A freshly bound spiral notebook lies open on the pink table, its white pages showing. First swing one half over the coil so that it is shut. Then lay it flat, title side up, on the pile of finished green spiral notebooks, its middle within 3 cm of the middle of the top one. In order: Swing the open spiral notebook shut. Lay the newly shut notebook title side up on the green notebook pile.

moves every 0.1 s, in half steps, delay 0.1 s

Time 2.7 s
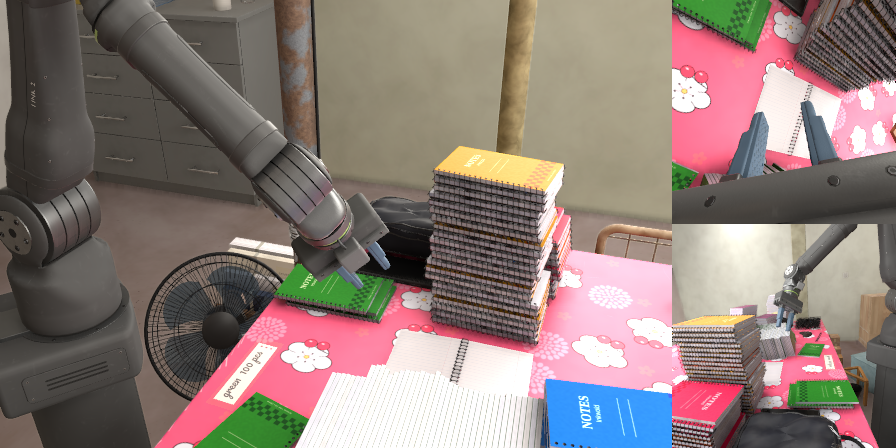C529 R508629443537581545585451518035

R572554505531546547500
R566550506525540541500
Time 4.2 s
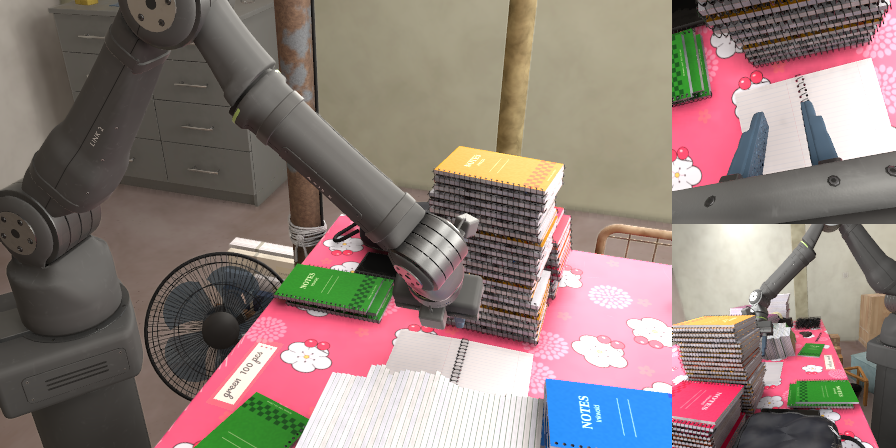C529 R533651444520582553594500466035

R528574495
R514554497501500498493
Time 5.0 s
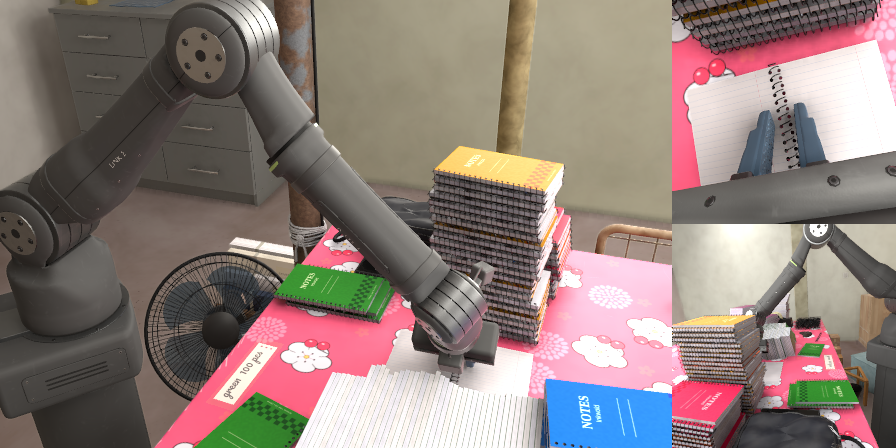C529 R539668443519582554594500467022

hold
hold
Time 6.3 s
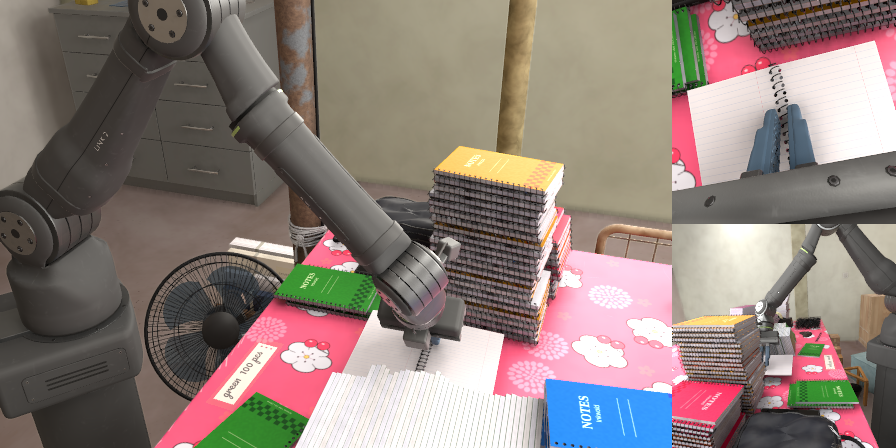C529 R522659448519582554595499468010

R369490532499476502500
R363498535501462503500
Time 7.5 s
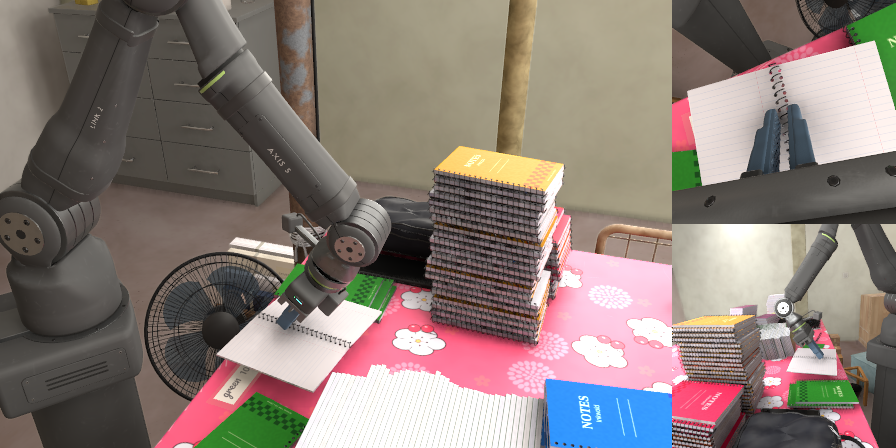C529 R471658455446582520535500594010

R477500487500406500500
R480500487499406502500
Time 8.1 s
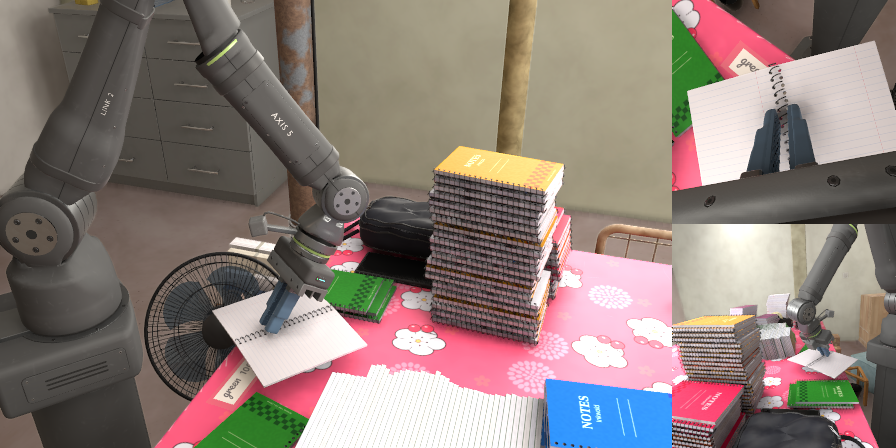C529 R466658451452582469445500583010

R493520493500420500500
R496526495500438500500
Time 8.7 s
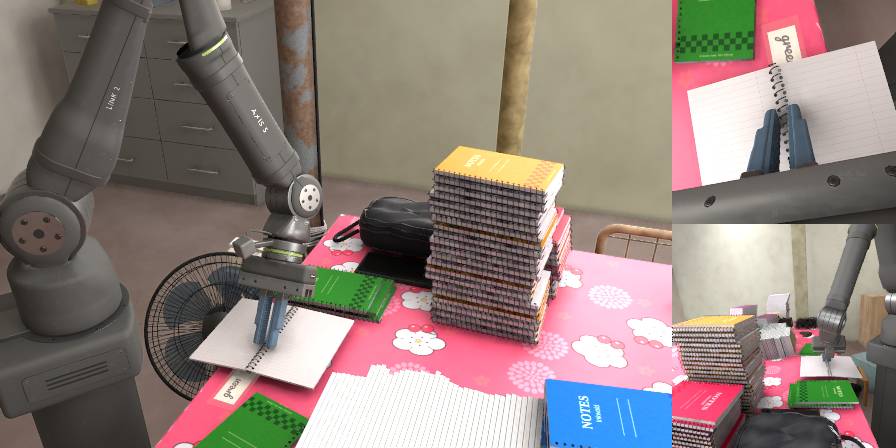C529 R465665450479582446407500537010

R500516500
R501510498500500500520
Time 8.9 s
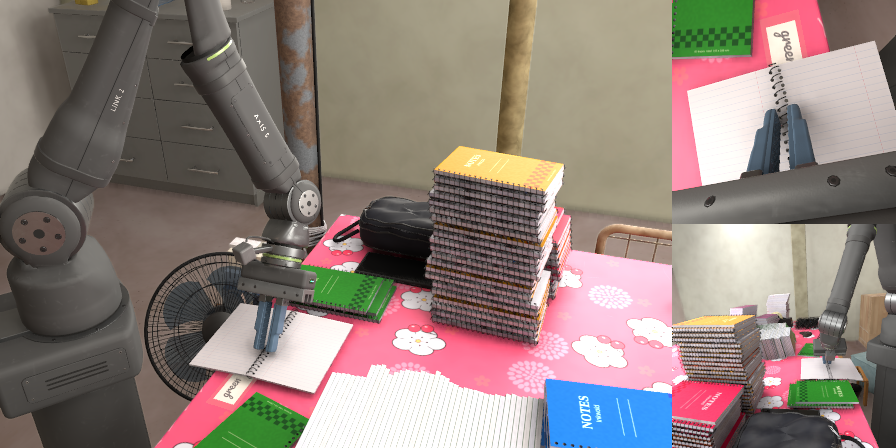C529 R465668450479582446407500537010

R500506500
hold
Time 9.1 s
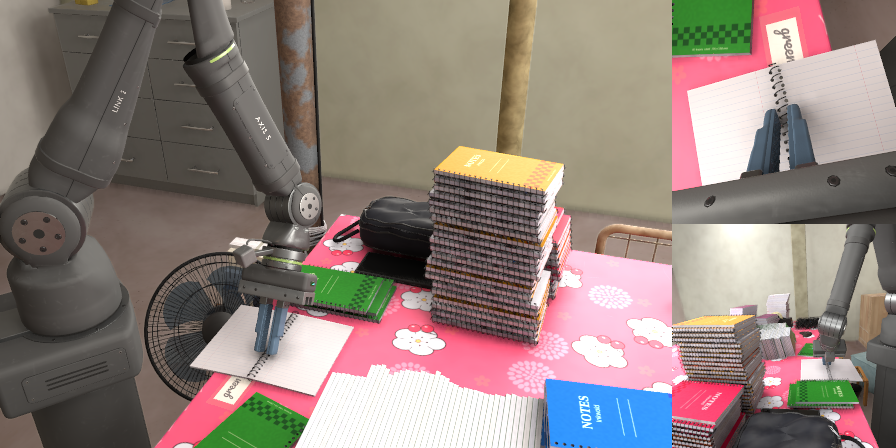C529 R465668450479582446407500536010

hold
hold
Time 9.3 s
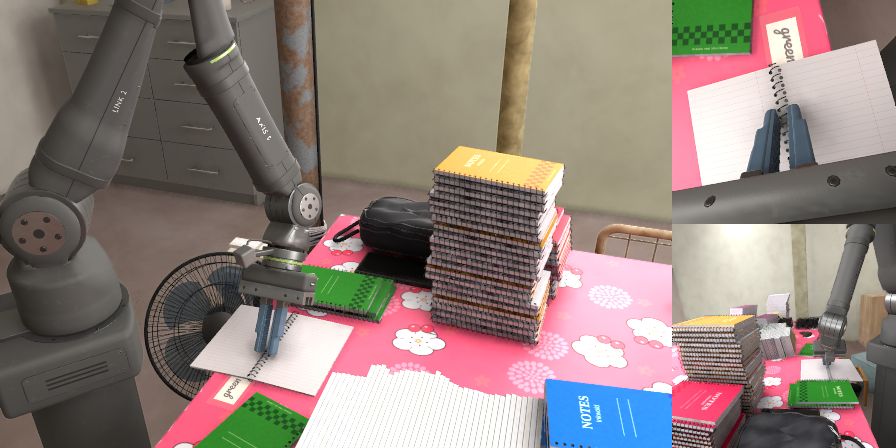C529 R465668450479582446407500536021

hold
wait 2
R496488502498500492520
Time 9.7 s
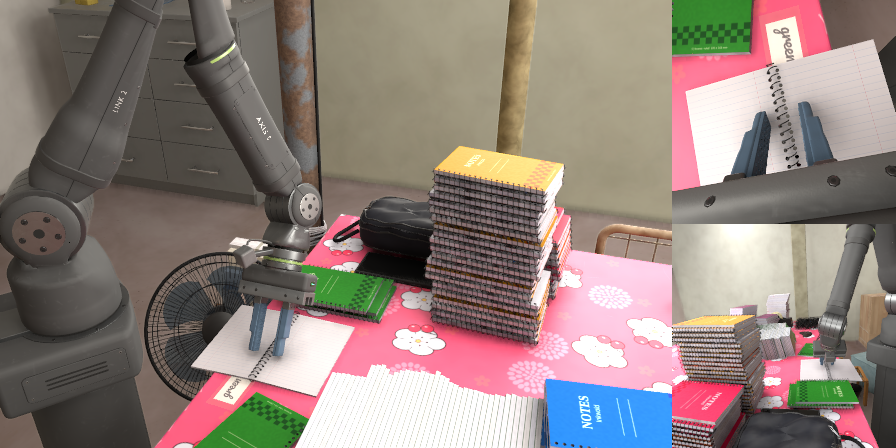C529 R465668450479582446407500536030

R490474508495498482500
R468466522491498467500
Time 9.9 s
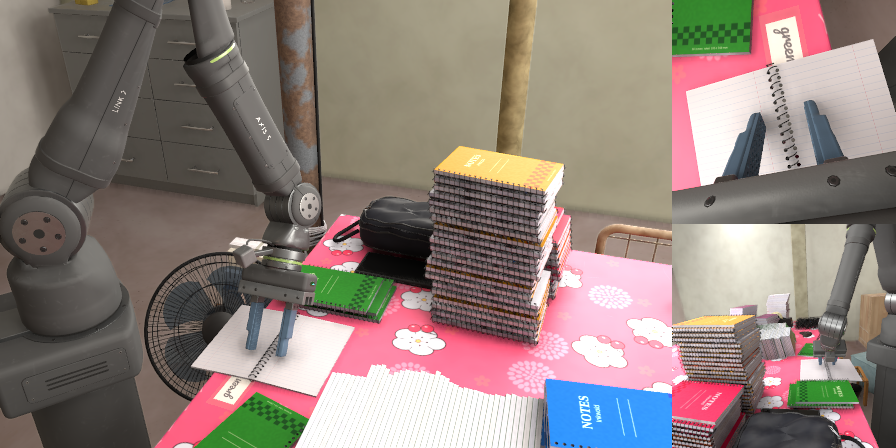C529 R465668450480582446407502537050

R449468536485498454500
R434478544482500444500
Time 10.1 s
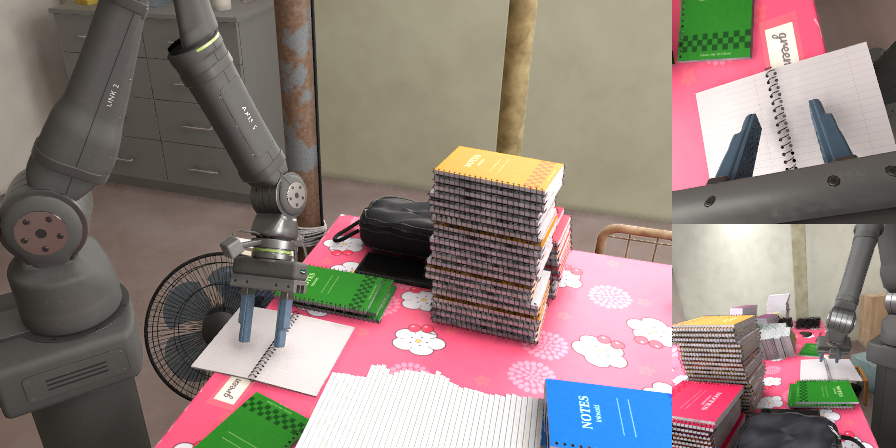C529 R462664452489581443407513536050

R434490547482500442500
R435506543483500443500
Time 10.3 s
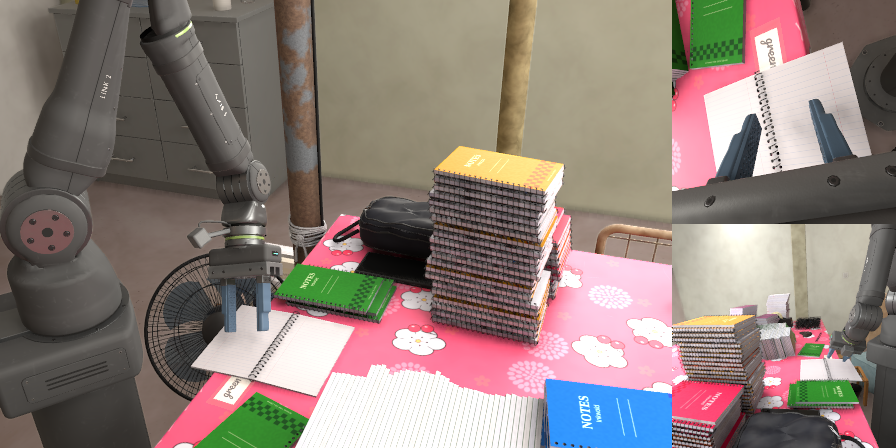C529 R454661458509577436413538533050

R445520535484500446500
R464534521486500457500
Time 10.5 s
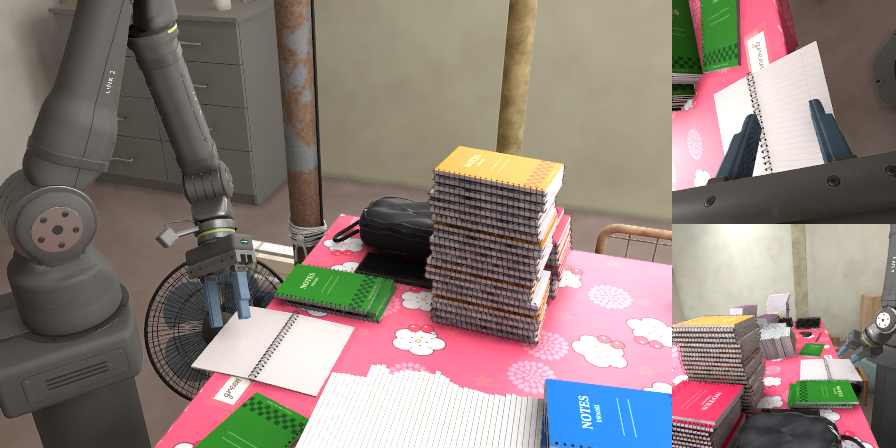C529 R449661461521571433420552530050

R486542510490500469500
R509542497497500483500
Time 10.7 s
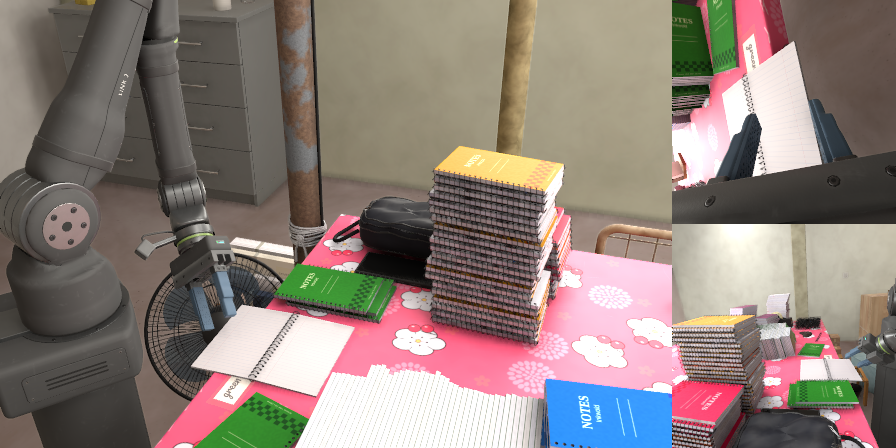C529 R445666464534561428431568525050

R526536491
R532516485501502498500
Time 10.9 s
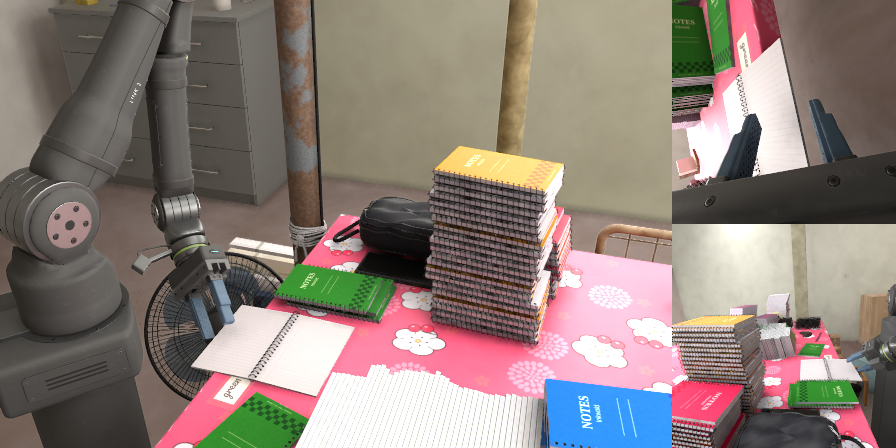C529 R445669464537558428435572524050

R531496490
R522468493
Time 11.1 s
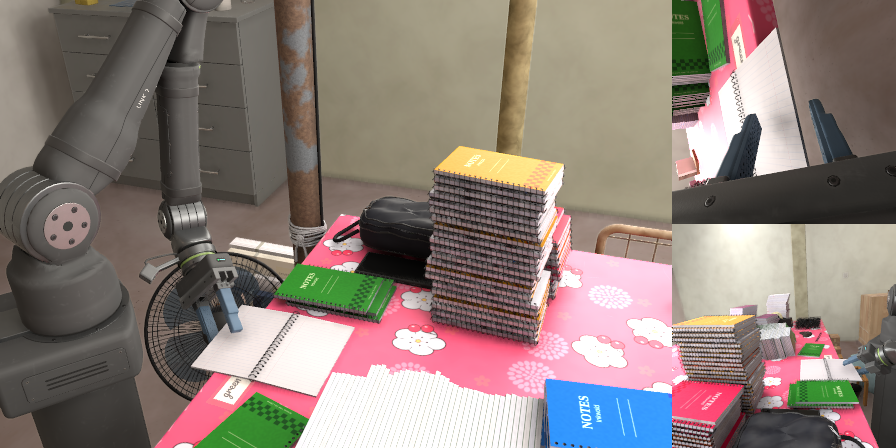C529 R449671462537558427435572525050

R512446496499500497484
R509436497501496498500
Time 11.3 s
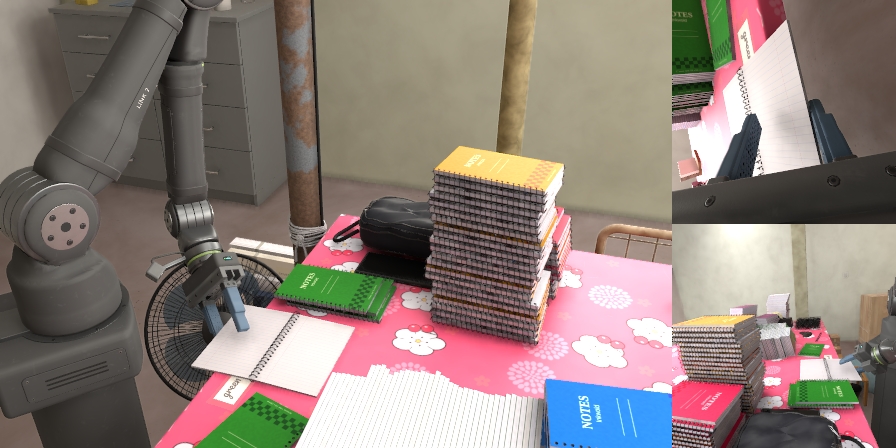C529 R451669462537558428435572525050

R517440497507494504466
R523448494518492517500
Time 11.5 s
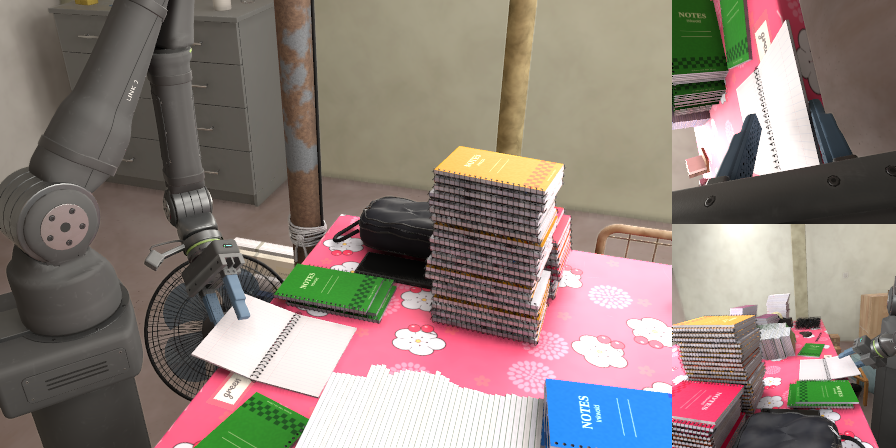C529 R452662461538558428436573525050

R533456494526488530460
R533468491531488540500
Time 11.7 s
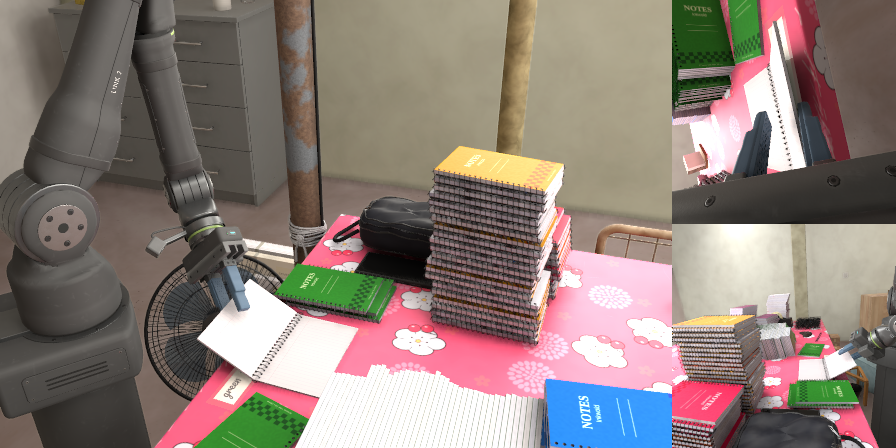C529 R454657461537564432431568527018

R531480494532490546500
R529488496532492549500
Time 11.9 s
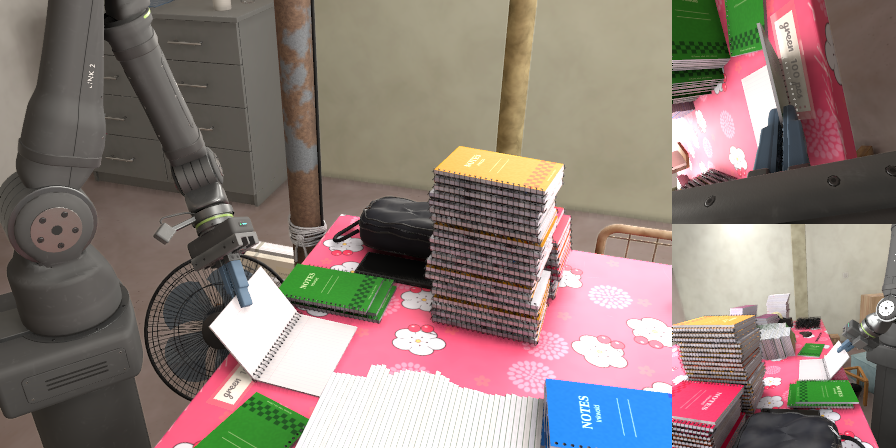C529 R457653459530574440422555530002

R529494496530496552500
R528496495531498557500
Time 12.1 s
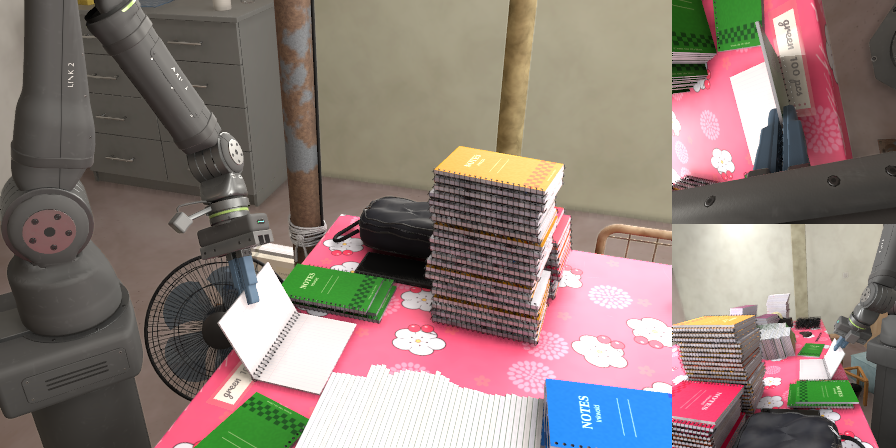C529 R461650458514586451412534533002

R523500494531500562500
R517508497533502573500
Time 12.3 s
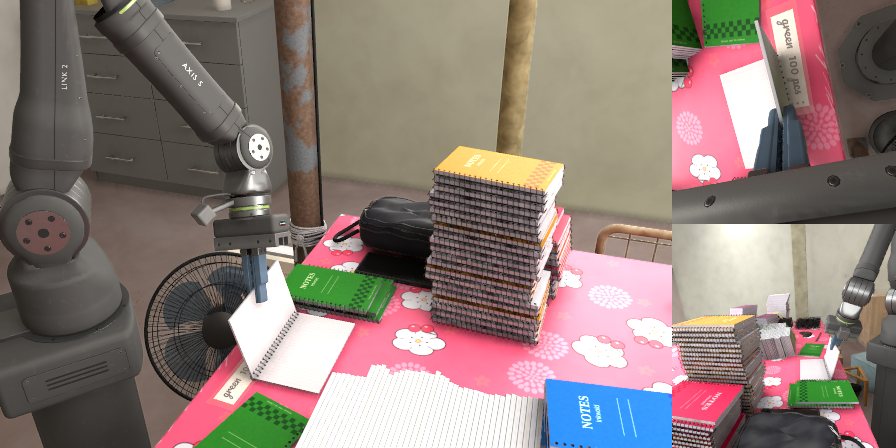C529 R464650458502590456408519534002

R510516500534502581500
R503524502536504582500
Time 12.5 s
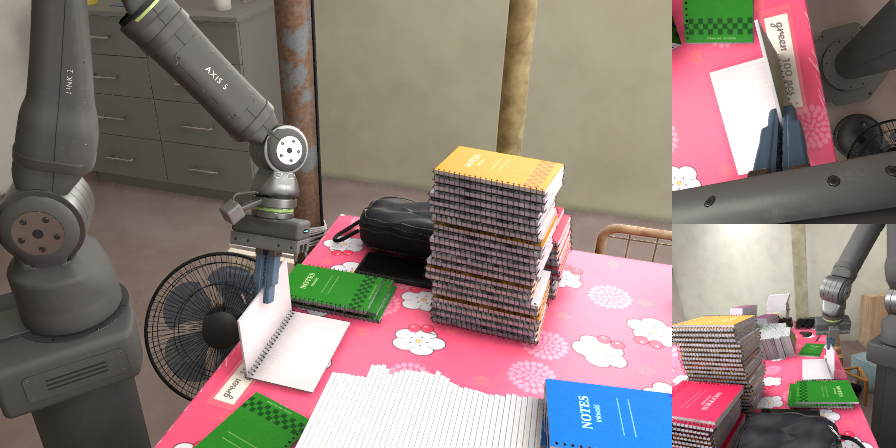C529 R466649457480591465407493535002

R495530504535504580500
R489536505532502575500
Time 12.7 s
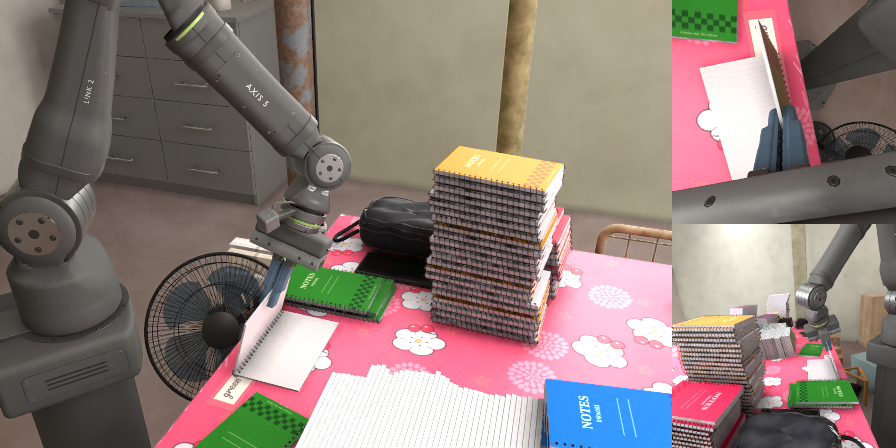C529 R466651457454585475413463533002

R486536507528502565500
R488532507521502548500
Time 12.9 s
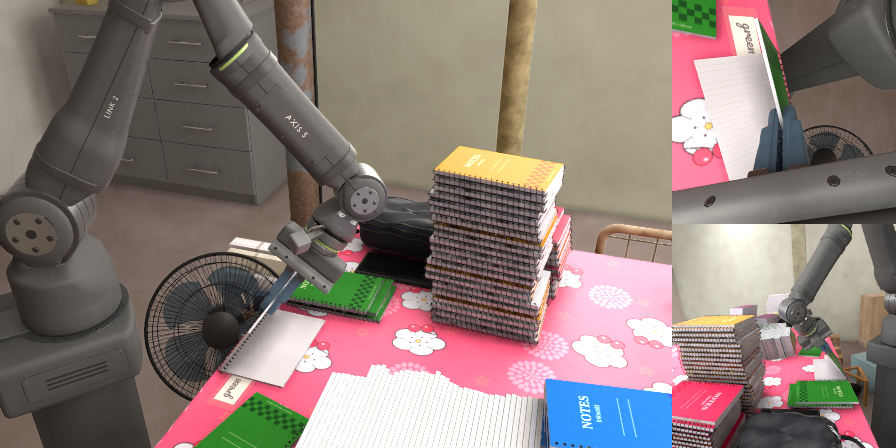C529 R466654457432572485428437528002

R491524503513500531530
R496512502506500516500
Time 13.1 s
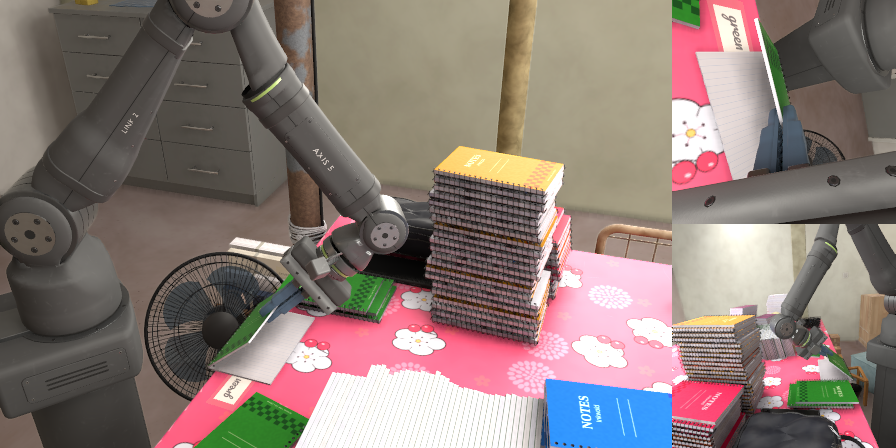C529 R464657458418557491443421522002

R497506501
R500502500500500500500
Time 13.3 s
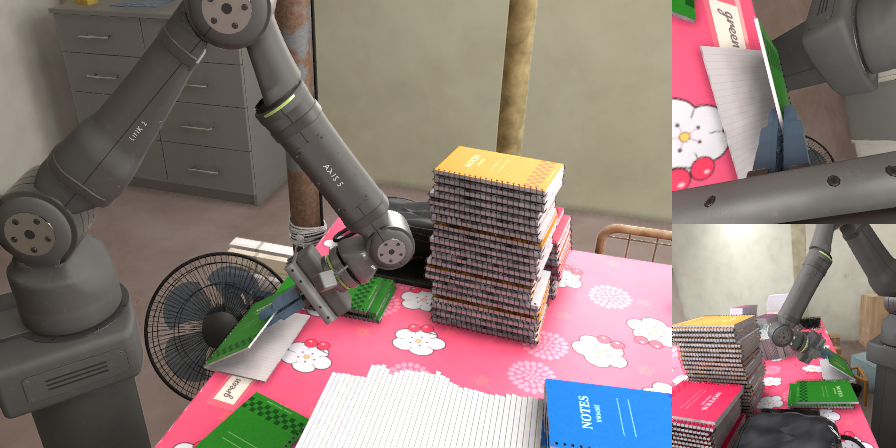C529 R464658458416553492446418520023

hold
R500500500
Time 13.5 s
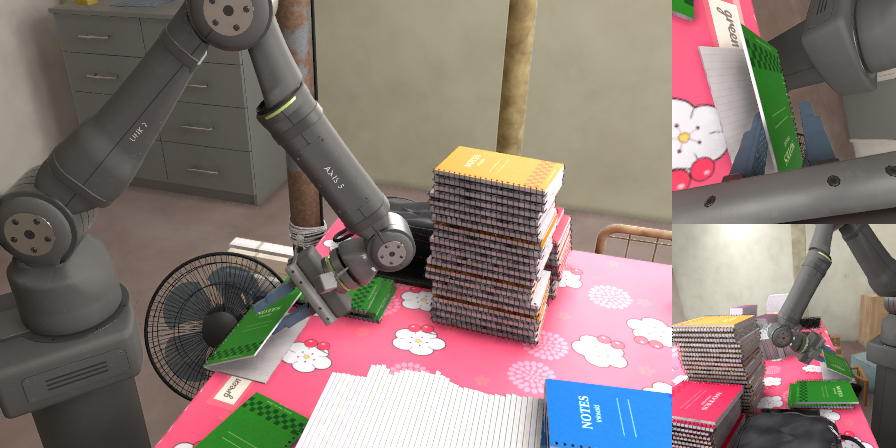C529 R464658458416553492446418520032

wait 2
R500502500498500499500
R507510497497500491500
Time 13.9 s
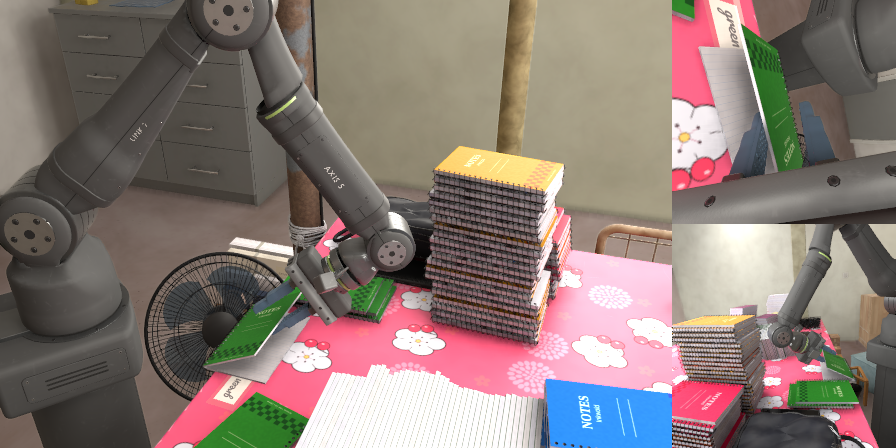C529 R464658458416553492446418521032

R515520496493500481500
R522526493489500471500
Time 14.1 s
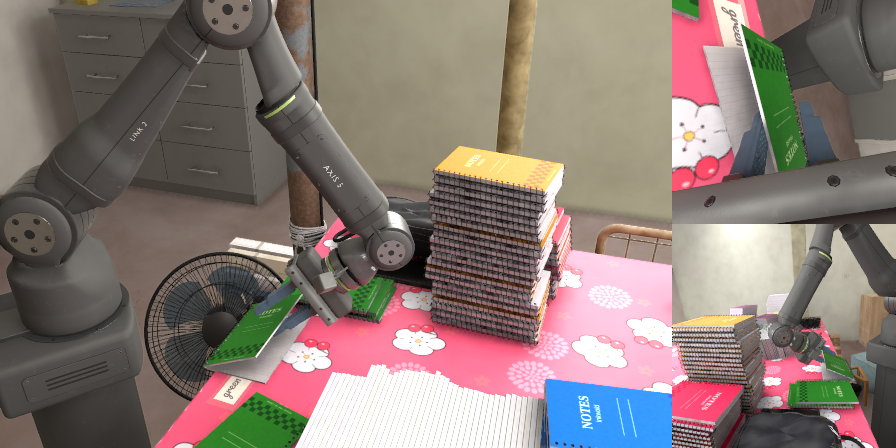C529 R465660458418557491443421522032

R524526492486500464500
R522524493485500458500
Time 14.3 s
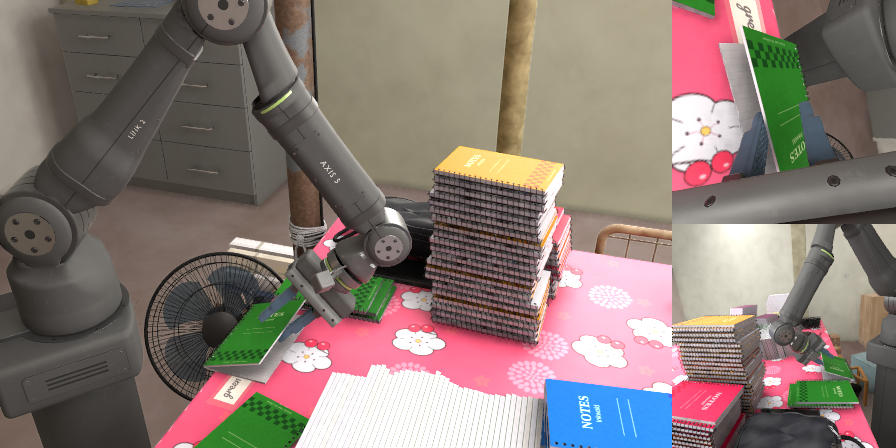C529 R467663457425565488435429525032

R516520494486500459500
R513514495488500465500
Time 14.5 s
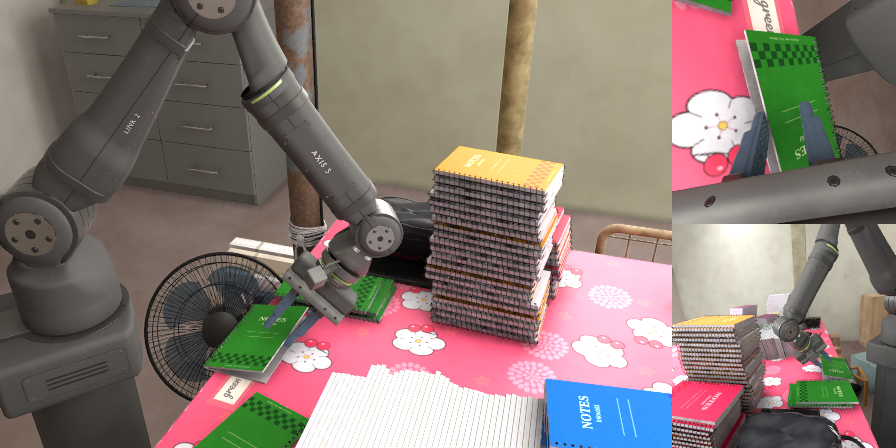C529 R469665456435574485425440529032

R513508495490500472500
R513496495490500472500
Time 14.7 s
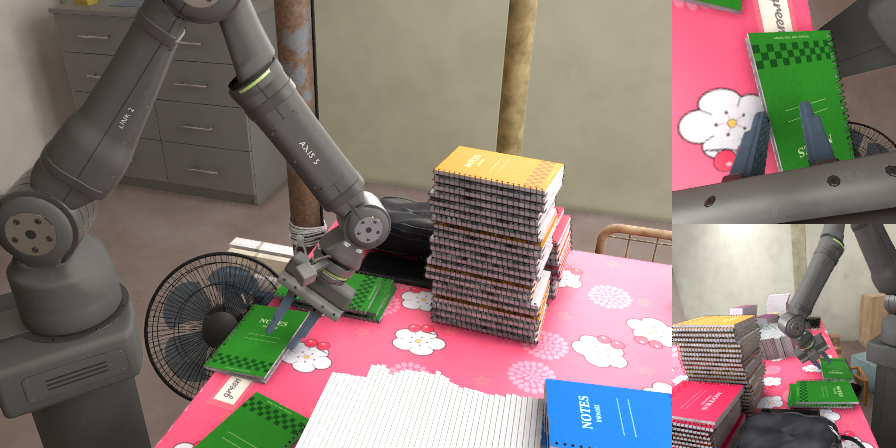C529 R471666456444581481419451532032

R507486497488500465500
R489468505482500452500
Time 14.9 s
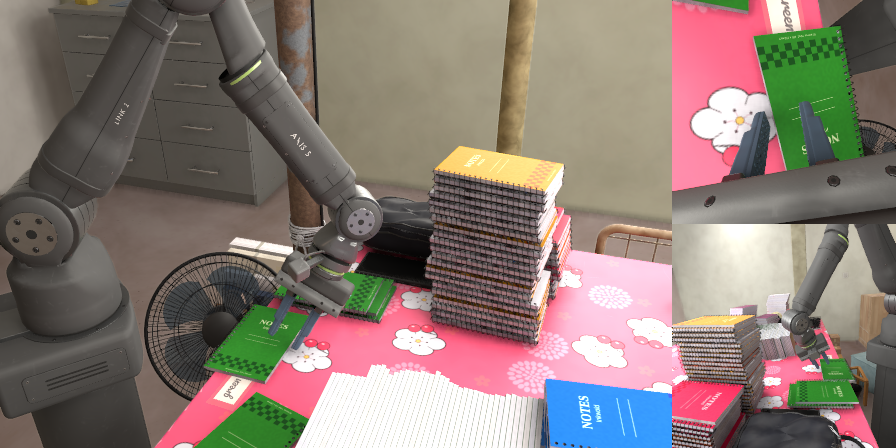C529 R472666455452585478414460533032

R469458510477498441500
R444458515472498438500
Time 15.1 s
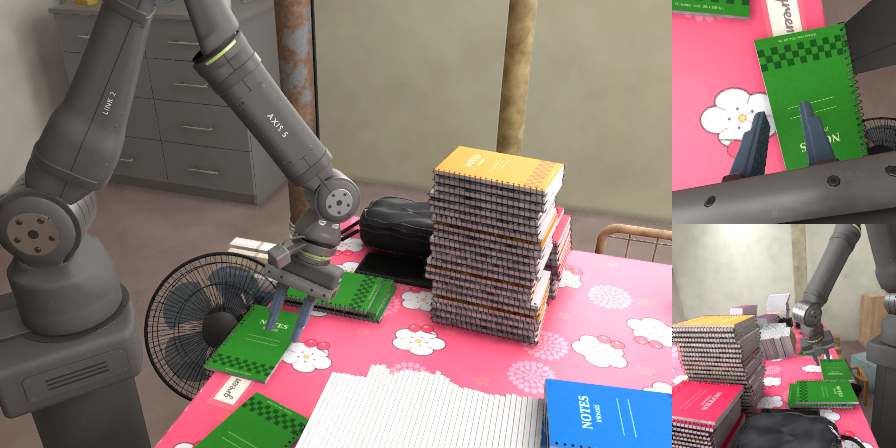C529 R469661456473591470408485535032

R432470519472500438500
R428484521474502442500
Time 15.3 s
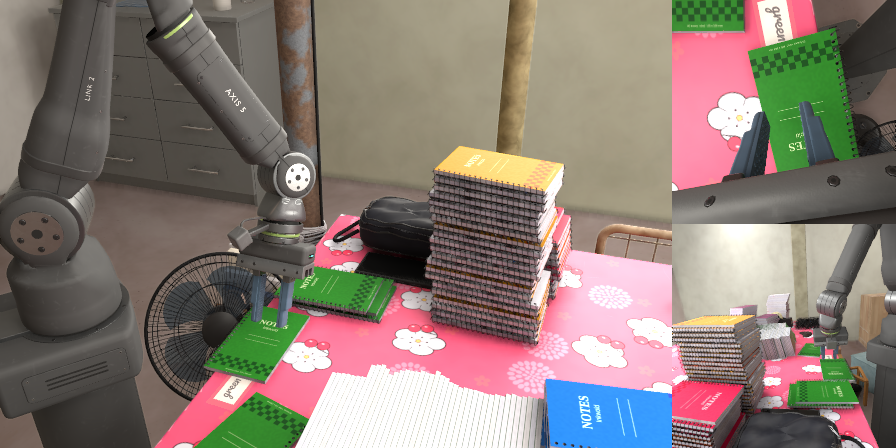C529 R462658458494591460407509535032

R434498518478502447500
R439508514478502451500
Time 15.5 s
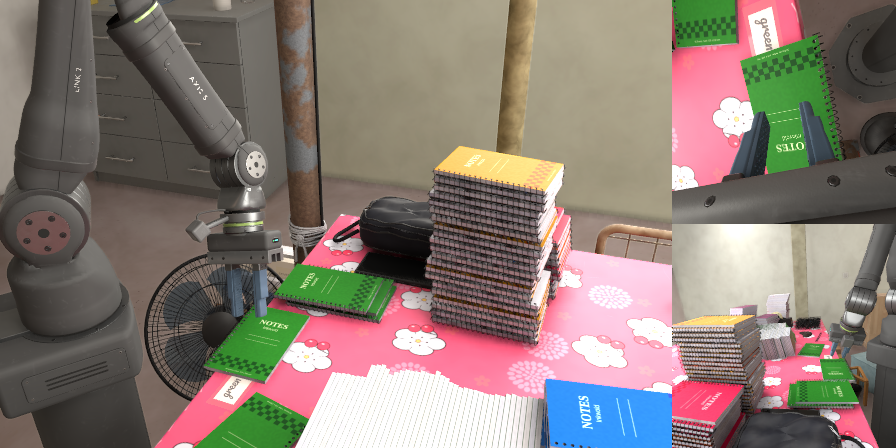C529 R457657460507588454409525534032

R449518511480502455500
R459524511483502457500
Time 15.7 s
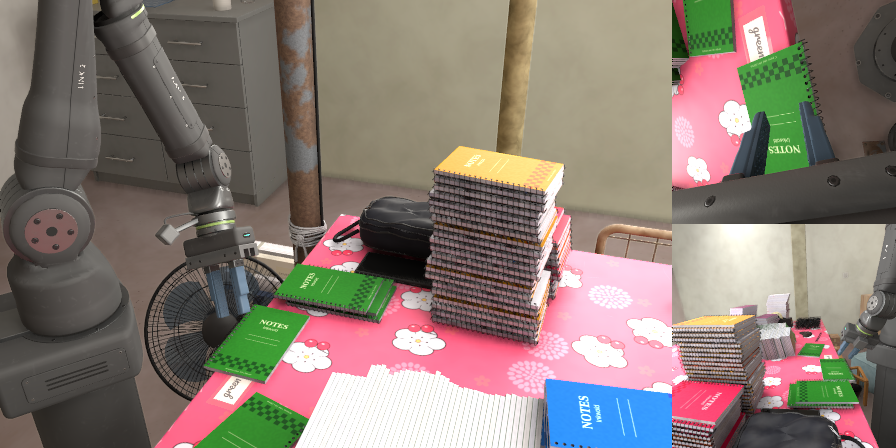C529 R451658461521582447415542532032

R477520506490502472500
hold
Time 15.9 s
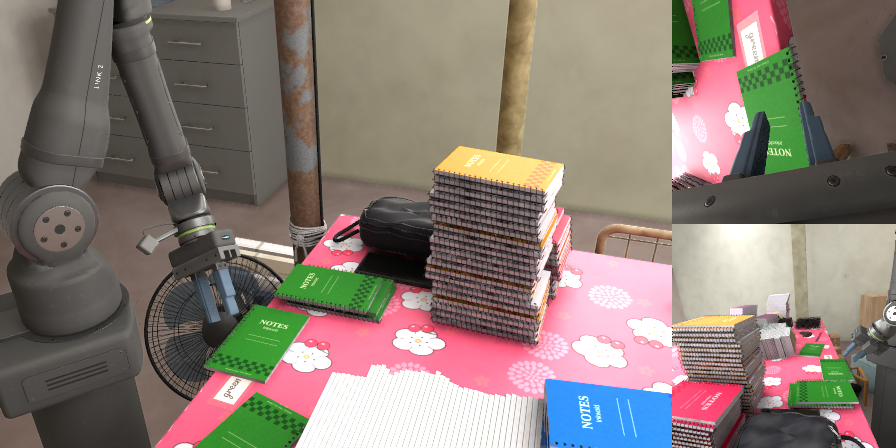C529 R447661462532575442422556529032

hold
hold
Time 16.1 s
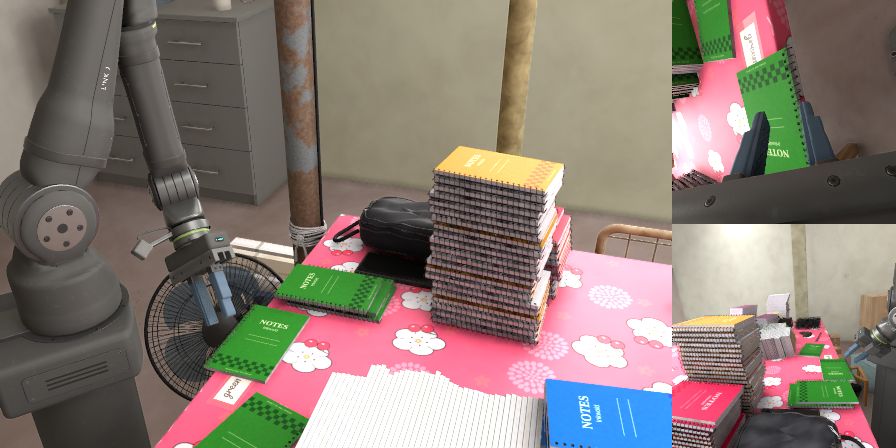C529 R447661462534574442423558529032

R501516503497502491500
R502532504493502478500
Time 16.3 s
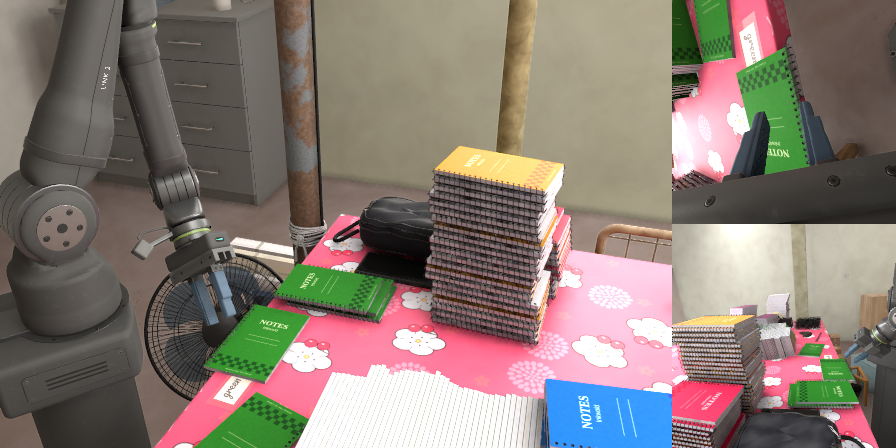C529 R447661462534574442424558529032

R505540503491502474500
R507536500491500477494
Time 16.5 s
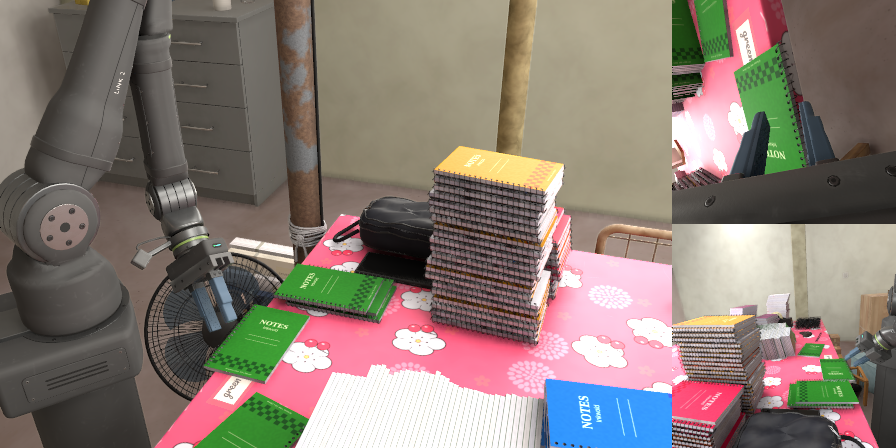C529 R447665463540568439429565527032

R508526498496500485500
R506514499
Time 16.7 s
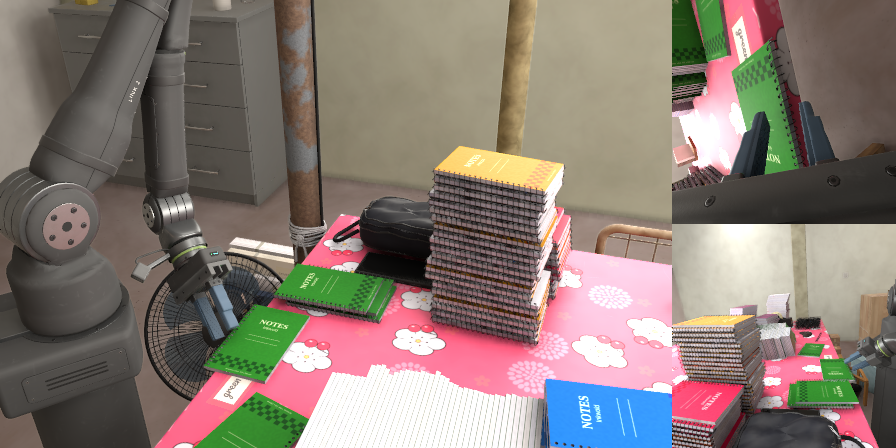C529 R448669463545563437434571525032

hold
R500502500
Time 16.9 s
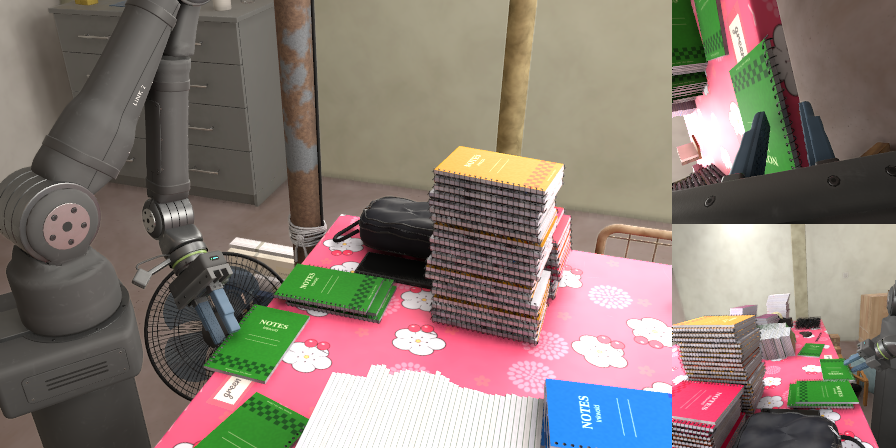C529 R448670462545563437436572525026

R500500500500500500474
R500500500
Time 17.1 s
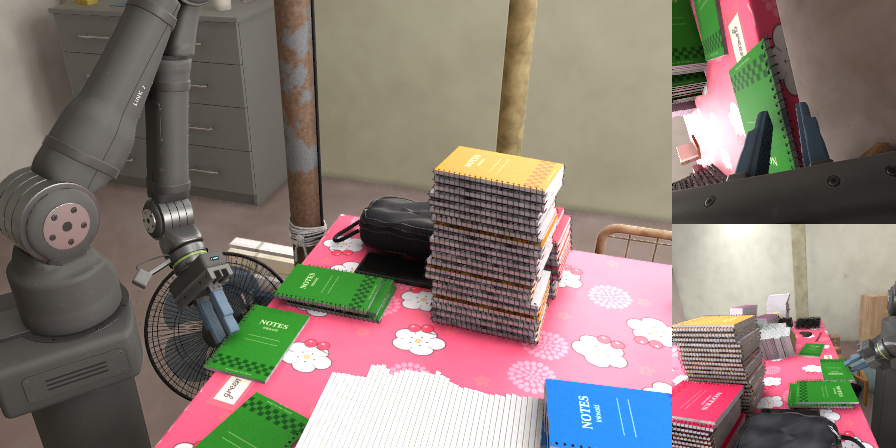C529 R448670462546563437436572525011

hold
hold
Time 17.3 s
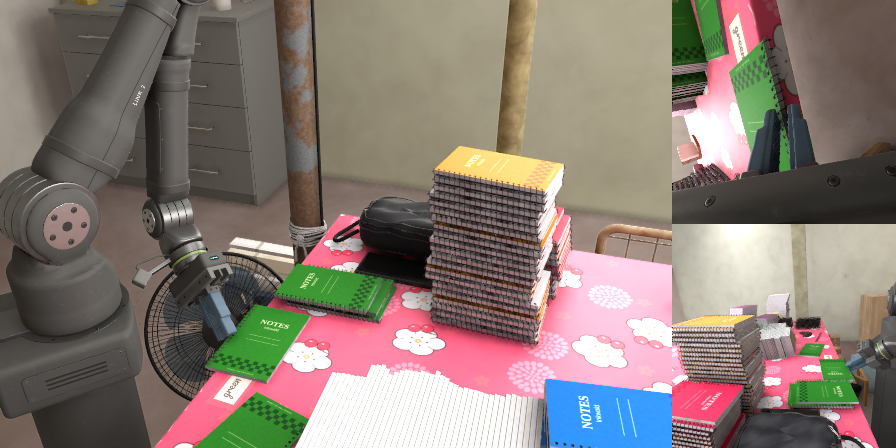C529 R448670462546563437436572525010

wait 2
R500490500
R502478501
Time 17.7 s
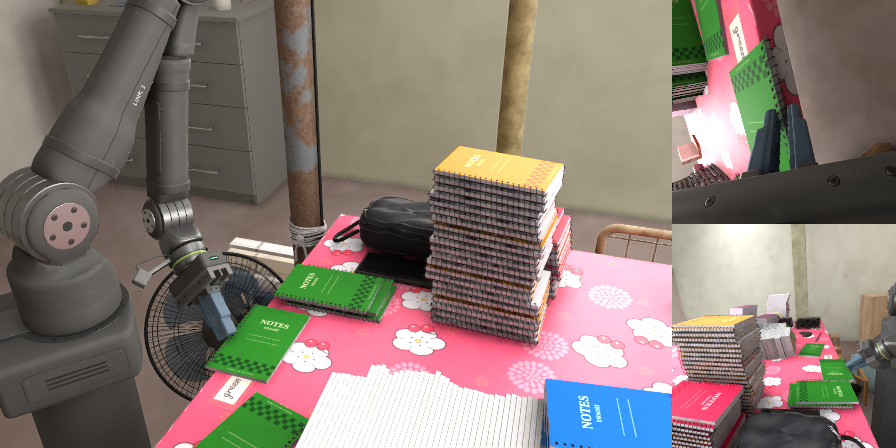C529 R448669463546563437436572525010

R507462507
R518452520
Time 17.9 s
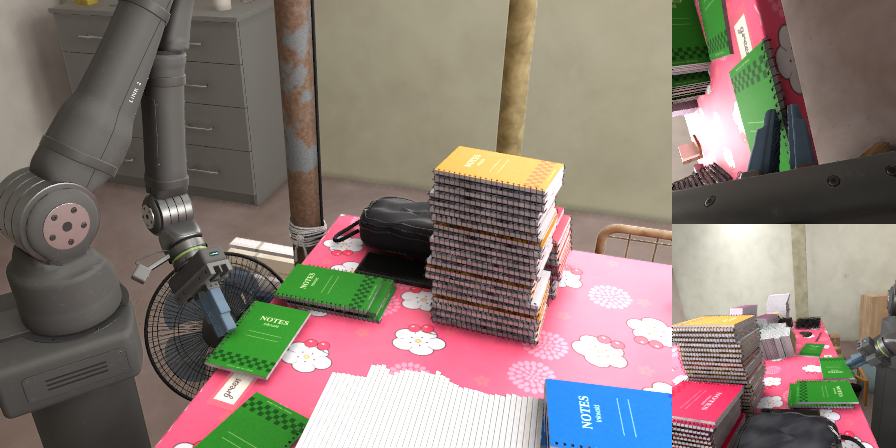C529 R449667463545563437435572526010

R530454537
R543464554
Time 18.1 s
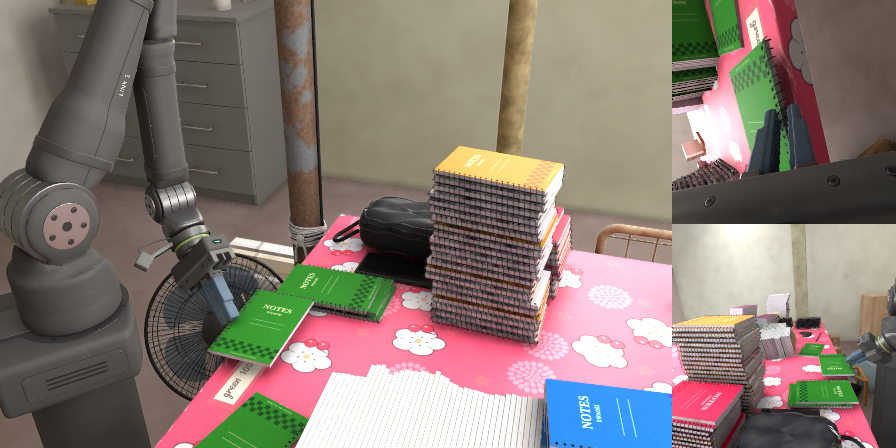C529 R451662465545563437435572526010

R554480566499500502500
R562492573501500503500
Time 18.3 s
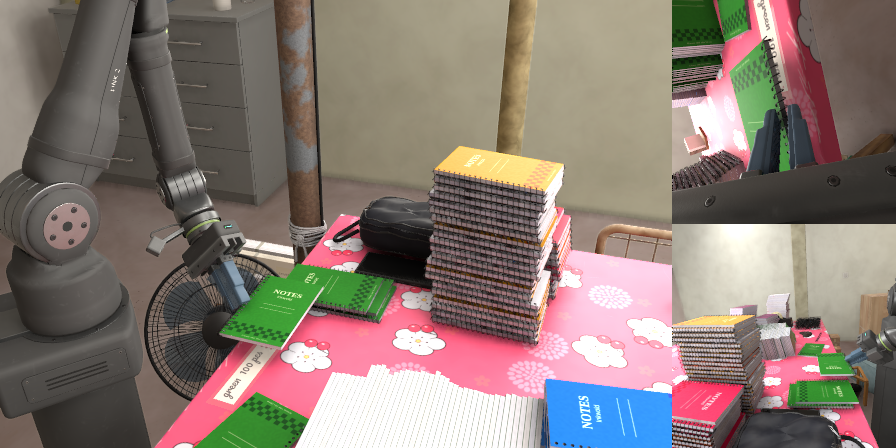C529 R456659471545563437435572526010

R565502575503500507500
R567504577504500508500
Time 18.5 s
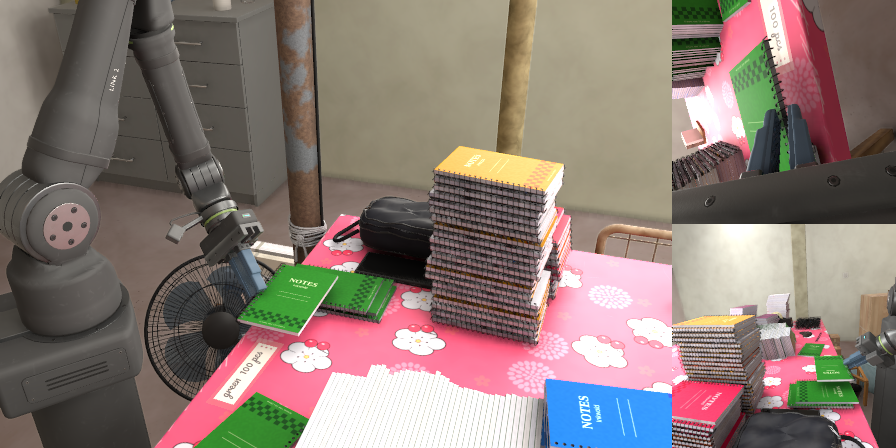C529 R462658478544564437434571526010

R559510569504498508500
R551514561503498507500
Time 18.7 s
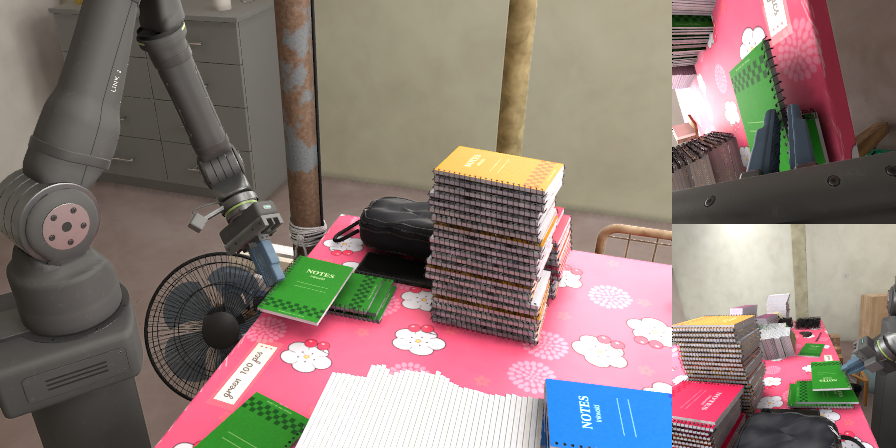C529 R469659486542567438432568527010

R537514545503500507500
R525514531501500506500
